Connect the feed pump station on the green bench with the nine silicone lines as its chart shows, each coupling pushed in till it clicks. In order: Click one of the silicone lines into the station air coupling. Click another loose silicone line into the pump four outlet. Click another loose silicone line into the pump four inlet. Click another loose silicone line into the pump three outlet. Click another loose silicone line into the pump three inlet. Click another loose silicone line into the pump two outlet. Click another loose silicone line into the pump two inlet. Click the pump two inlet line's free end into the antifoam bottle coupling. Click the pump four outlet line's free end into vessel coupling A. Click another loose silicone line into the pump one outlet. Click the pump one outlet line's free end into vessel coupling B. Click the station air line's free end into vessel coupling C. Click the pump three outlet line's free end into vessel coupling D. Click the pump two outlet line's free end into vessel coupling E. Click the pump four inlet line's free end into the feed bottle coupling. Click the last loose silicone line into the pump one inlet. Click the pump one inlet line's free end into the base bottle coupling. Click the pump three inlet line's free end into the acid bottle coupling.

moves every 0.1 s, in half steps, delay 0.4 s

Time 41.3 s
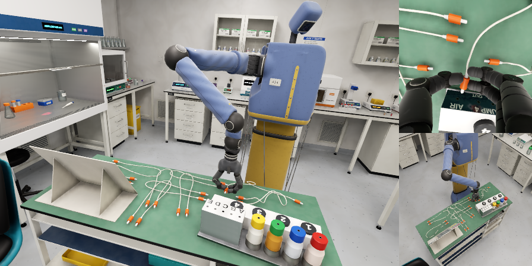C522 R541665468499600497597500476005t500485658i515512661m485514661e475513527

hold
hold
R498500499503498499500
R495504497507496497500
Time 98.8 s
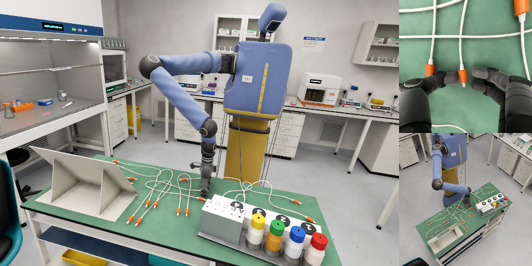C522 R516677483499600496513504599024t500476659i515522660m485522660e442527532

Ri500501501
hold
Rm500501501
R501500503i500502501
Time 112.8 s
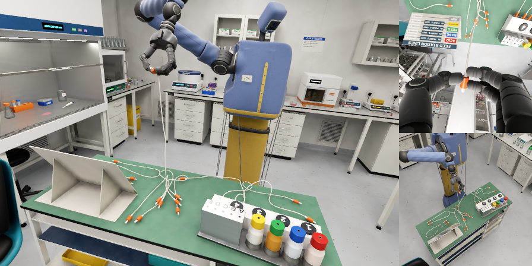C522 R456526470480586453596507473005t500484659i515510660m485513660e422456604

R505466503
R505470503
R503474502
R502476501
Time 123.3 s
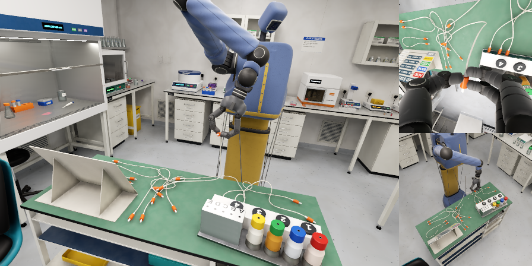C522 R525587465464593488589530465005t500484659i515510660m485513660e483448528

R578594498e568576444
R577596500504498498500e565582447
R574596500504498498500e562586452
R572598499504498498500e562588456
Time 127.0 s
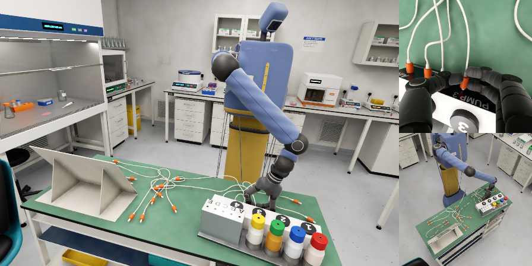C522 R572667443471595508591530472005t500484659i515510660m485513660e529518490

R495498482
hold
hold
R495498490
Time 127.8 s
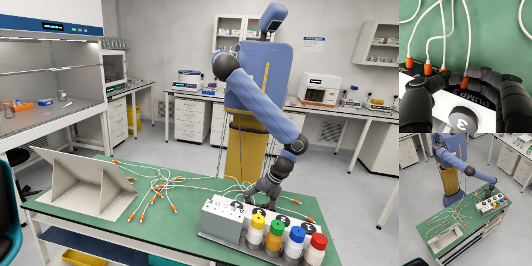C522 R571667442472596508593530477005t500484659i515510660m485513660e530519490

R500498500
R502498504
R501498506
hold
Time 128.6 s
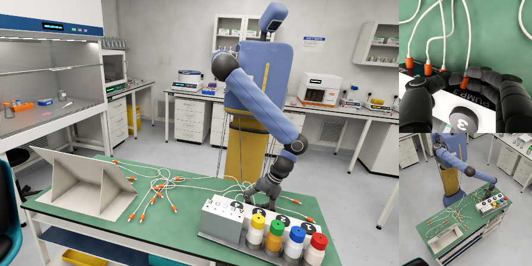C522 R571667442472596508593530477005t500484659i515510660m485513660e529518490

Rt500495499i500509500m500507499
R502496501t500492501i500512501m500509500
R505490503t500490501i500512501m500510500
R508480505t500494501i500507501m500506501
R513468506t500498500i500502500m500502500
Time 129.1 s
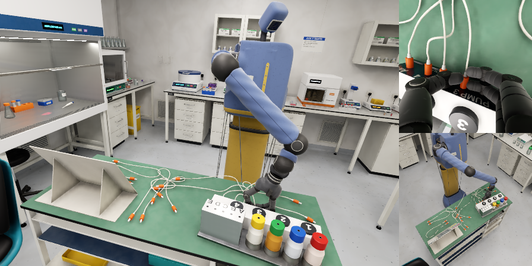C522 R571667442472596508593530477005t500484659i515511660m485513660e529518490

R518458509
R520452510
R521450511e511466502
R521452509
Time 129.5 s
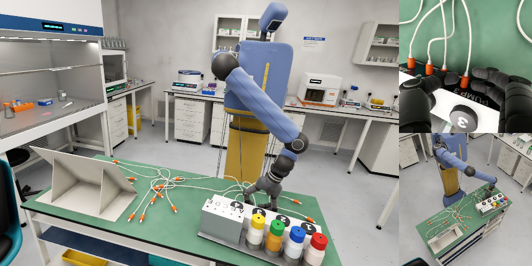C522 R571665442472596508593529477025t500476659i515523660m485523660e529517490

R519458508
R511474505
hold
hold
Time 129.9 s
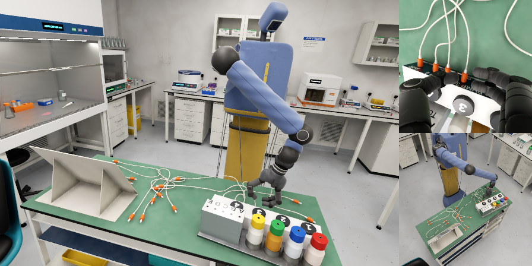C522 R575656444472596507593529477025t500476659i515523660m485523660e529510491

hold
hold
R490496512500498500500
R473492523501498498500
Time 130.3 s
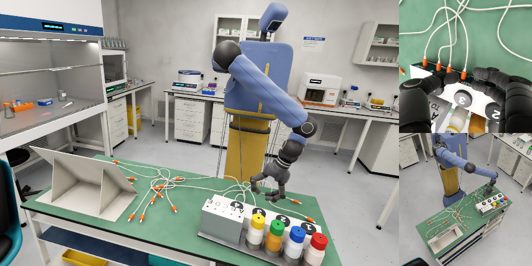C522 R578650445472596507593529477025t500476659i515523660m485523660e530506491

R445488541500498496500
R422486554502498494500e402476520
R408484562503496492500
R404484564503496492500
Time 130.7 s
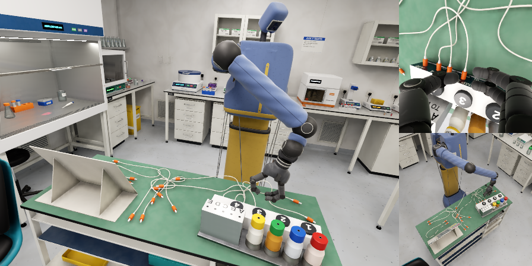C522 R577650446472596508593529478025t500476659i515523660m485523660e529506491

R399484561503496492500e380478541
R396482554503496492500e383476548
R393482543503496492500e384480554
R390484534501498491500e387480560
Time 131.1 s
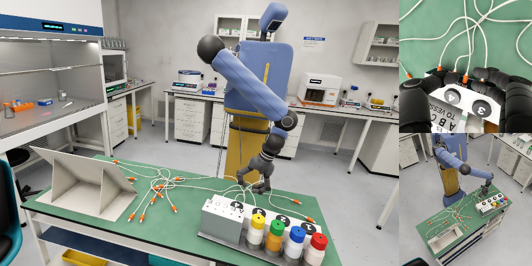C522 R562648456475597508595526480025t500476659i515523660m485523660e509500496

R387484524500498493500
R385484519500496493500
R385482511498496492500e401488572
R385482509498496492500e406488575
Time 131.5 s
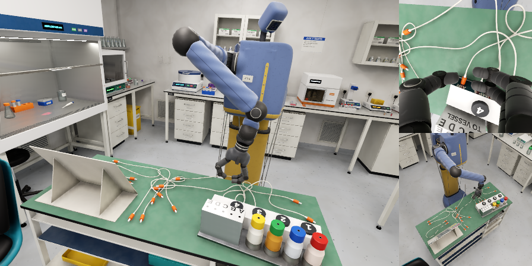C522 R542645467480598508596521483025t500476659i515523660m485523660e483494506

R385482504498496492500e412492577
R386482500497496491500e418494578
R387482498495494492500e427496576
R386482495495494492500e428506577
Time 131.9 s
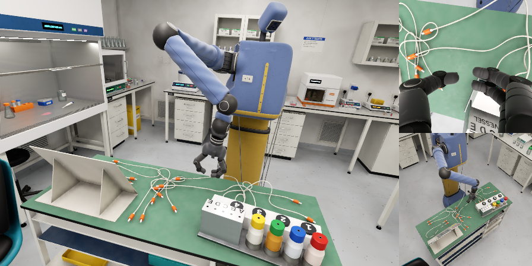C522 R514642472487599507598514486025t500476659i515523660m485523660e460490522

R392484494494496491500e420538584
R399484494494496491500e420562584
R423488498e439562565
R453492498497500498500e461552542
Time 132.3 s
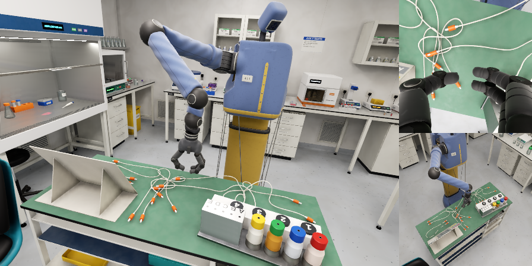C522 R492639472493600505599507489025t500476659i515523660m485523660e442488539

R482494498e484528518
Re495514504
hold
hold
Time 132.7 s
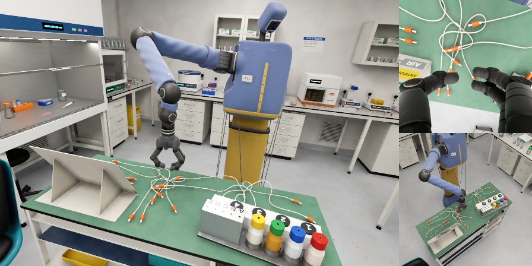C522 R467636471500600501600500492025t500476659i515523660m485523660e426497556

R509508494499492502500
R517518478499480502500
R532534454502464501500
R547548435502452501500
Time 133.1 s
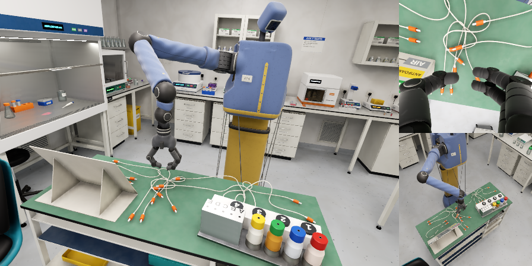C522 R464636471500600500600500492025t500476659i515523660m485523660e424500559

R554556423499444502500
R554558421499440502500e561550418
R551554426497442501500e561552425
R547552435497448501500
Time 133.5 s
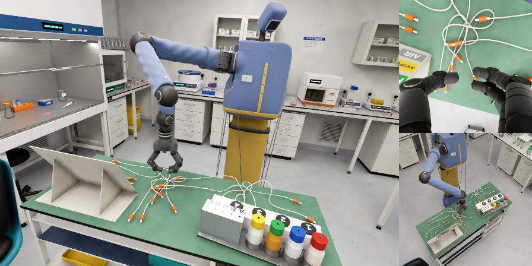C522 R466639467500600500600500502025t500476659i515523660m485523660e428502552

R536536452497460501500
R523520468497474498500
R511508486498488499500
hold
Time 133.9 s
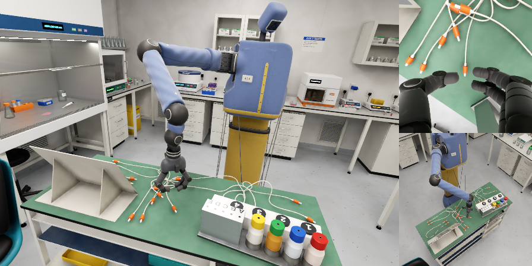C522 R477652450499600502590500543025t500476659i515523660m485523660e442510534

R502496501497500501500
hold
hold
R492520516500506500500
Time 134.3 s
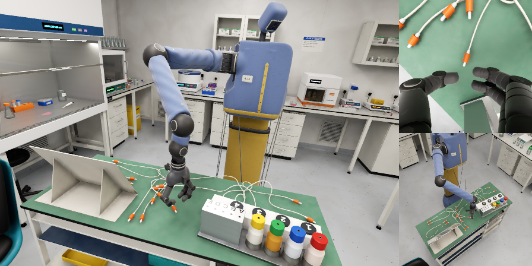C522 R483660440500600501576499565025t500476659i515523660m485523660e449514526

R481542533500512500500
R474554540500514500500
R476552537500512500500
R488542523
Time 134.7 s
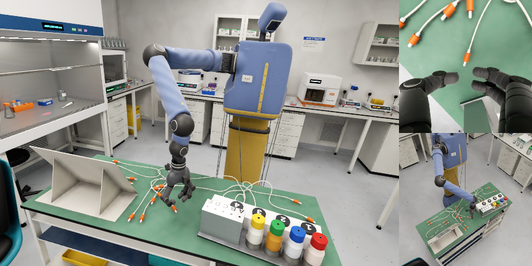C522 R483660440500600500575500566025t500476659i515523660m485523660e449514526

R499532509
R504520500
R504514500
R503508502e508508495
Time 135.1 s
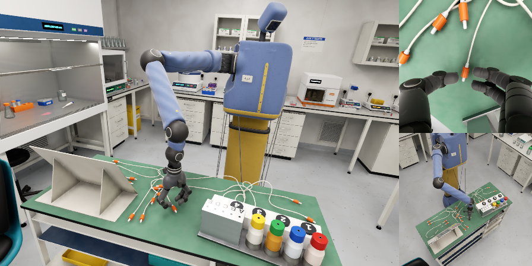C522 R479669446500600500580500559025t500476659i515523660m485523660e444521530

R501504503
hold
hold
hold
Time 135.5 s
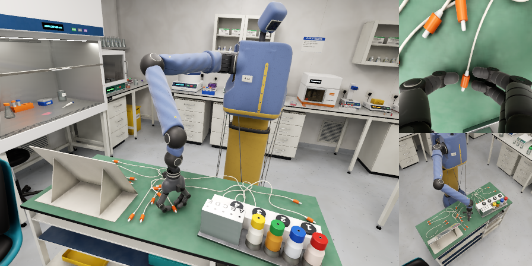C522 R478676448500600501581500558025t500476659i515523660m485523660e445525530

hold
Rt500506500i500495500m500495500
R502498504
hold
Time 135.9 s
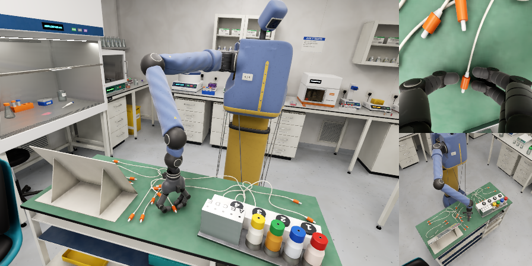C522 R477677448500600500581500558024t500476658i515523660m485523660e445525529

Rt500503500i500495500m500495500
Ri500495500m500495500
Rt500502500
Rt500498500i500495500m500501500
Rt500499500i500500501m500499500
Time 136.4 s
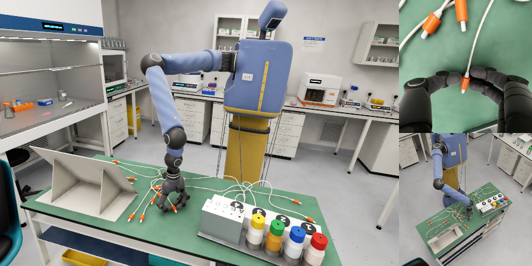C522 R477677448500600500581500558015t500481658i515518660m485519660e445525530

Rt500505498i500496498m500495498
Rt500512494i500492495m500490495
R502490501t500516491i500488493m500487493
R502480501m500487494
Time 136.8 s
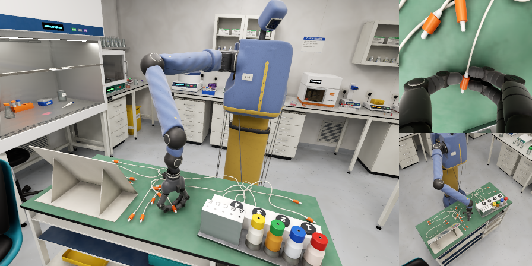C522 R477677448500600500581500558010t500482658i515514660m485516660e445525530

R502468501t500514492i500488494
R503462502t500511494i500491495m500490495
R503458502t500510495i500492496m500491496
R503462502500500500500i500491496
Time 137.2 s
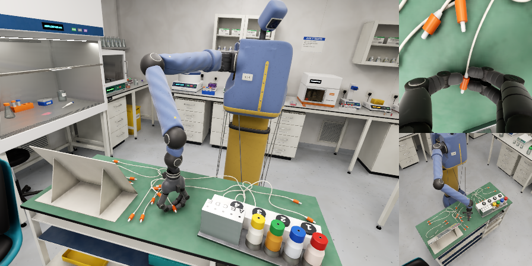C522 R477676448500600500581500558006t500484657i515513659m485514659e445525530

R502476501
hold
hold
hold
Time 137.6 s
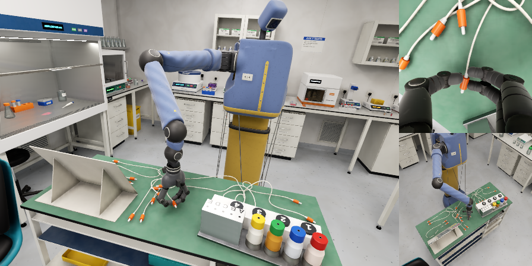C522 R477670449500600500581500558006t500484658i515512659m485514660e443521531

R503480502
R503458502499502502500
R502426508494510501500t500512494i500490495m500489495e480460523
R501402517491518503500t500511494i500491495m500490495e468448539
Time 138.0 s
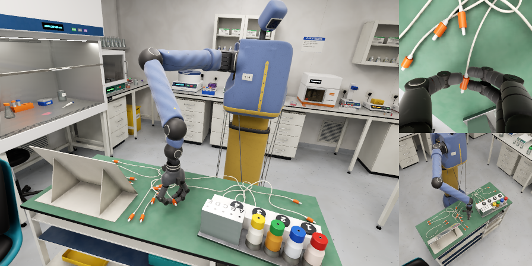C522 R477667449500600500581500558007t500484658i515512660m485514660e442519532

R499384523488522504500t500512494i500490495m500489495e465440546
R500380526489524502500t500513492i500489494m500488494e464442553
R500380526489524502500t500515491i500488493m500487493e468442553
R500380526489524502500i500487493m500486493
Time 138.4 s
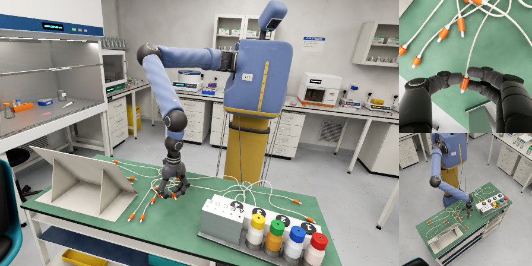C522 R477656449499600497584503554006t500484658i515512660m485514660e440514535

R501380524489522502500
R500380526489522502500t500515491
R500378526487524501500e480446554
R501380527487524501500e482446553
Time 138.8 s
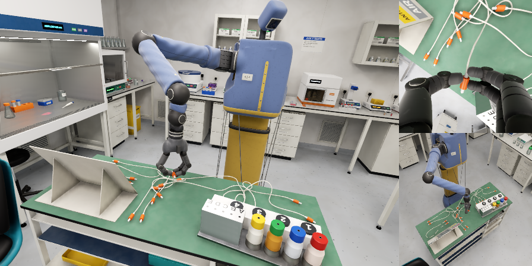C522 R477635454496599489591508540006t500484658i515512660m485514660e431500547

R501378527487522501500e481454555
R500380526487522499500e482460557
R498380525487522499500e489454555
R500380526487522499500e490458553
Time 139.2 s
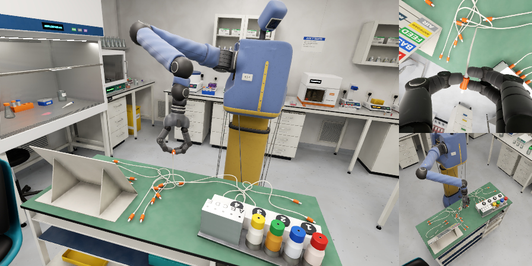C522 R476606459491597478597513520006t500484658i515512660m485514660e426488560

R501380524485522497500e491460554
R498380522485522497500
R491378518485522497500
R483382511485522497500t500515491i500488494m500486493e495470549
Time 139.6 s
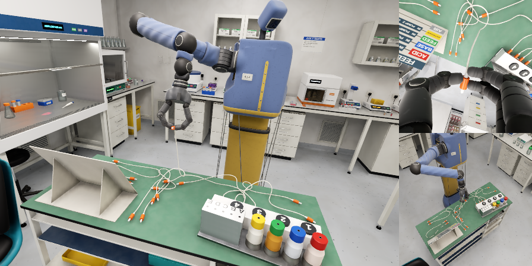C522 R475581465488594469599514503006t500484658i515512660m485514660e422477573

R479390503485520497500e497472546
R477402499487516499500e497476541
R478416498491512499500t500514491i500489494e505462537
R483434496496506500500t500511494i500491496m500489495e514448533
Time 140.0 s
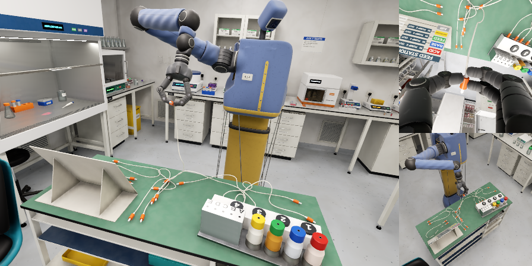C522 R474558469485591461599511487004t500485658i515511659m485513660e420469585

R491454496e515454529
R494470501i500491495e510470521
R499470502t500512493e512470518
R501462503e517464518
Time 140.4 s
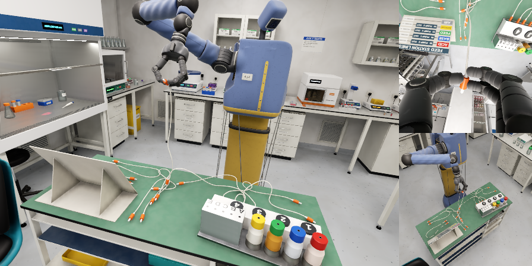C522 R468537469481587454596507474004t500485658i515511660m485513660e421461593

R503458502e514472516
R505458503e506486509
R505462503e503492507
R504464500e504492505
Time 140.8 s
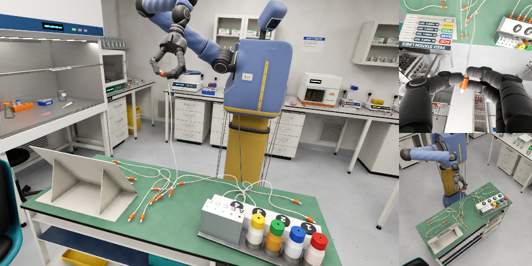C522 R466528468481587454596507473005t500485659i515511660m485513660e425451598

R504466500
R504466500
R503466502
R505468503
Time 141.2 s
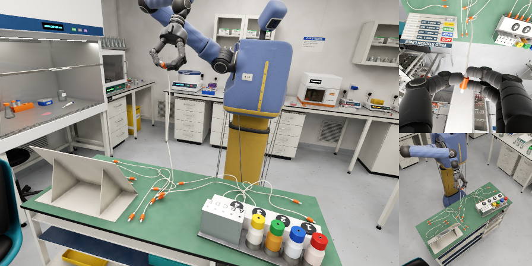C522 R466520468481587454596507473005t500485659i515511660m485513660e428446600

R505470503
R504474500
R504476500
R503476502
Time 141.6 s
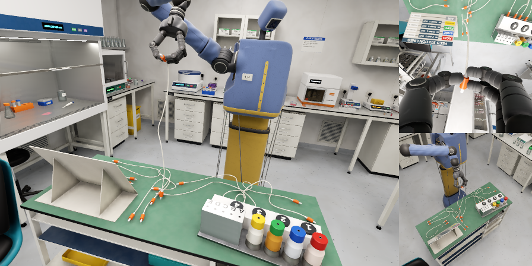C522 R466514468481587454596507473005t500485659i515511660m485513660e429443601

R503478502e503494507
R503480502
R503484502
hold
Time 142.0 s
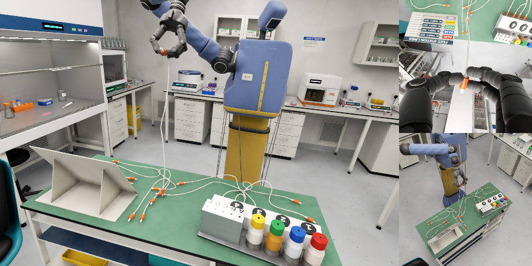C522 R466509468481587454596507473005t500485659i515511660m485513660e431441601

hold
hold
hold
hold
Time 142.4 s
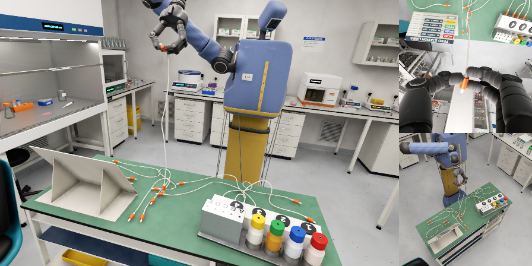C522 R466506468481587454596507473005t500485659i515511660m485513660e432439602

R507496504
hold
hold
hold
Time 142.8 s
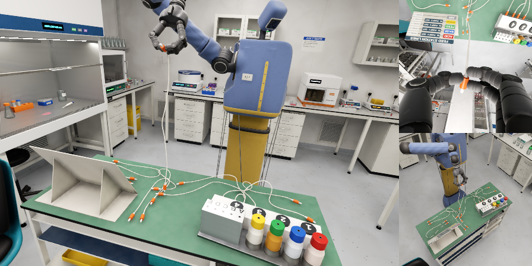C522 R466506468481587454596507473005t500485659i515511660m485513660e432439602

hold
hold
hold
hold
